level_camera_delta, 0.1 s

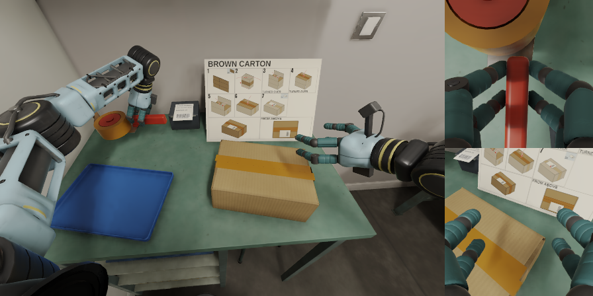R 228 303 325, -40 47 78, 89 0 46, 77, tips 19 -47 131, 19 47 131, -19 46 132, -19 -48 131. L -306 406 544, -37 93 2, 4 0 100, 15, tips 19 14 131, 19 -16 131, -19 -17 131, -19 14 130. Base. Head 18 46. Camera 508, 0 72 70, 100 0 0

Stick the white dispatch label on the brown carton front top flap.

R500500500500500500501t500499500i500501500m500500500r500500500 L497546498499501503485t500471484i499545461m499546462r499460472 B500500500
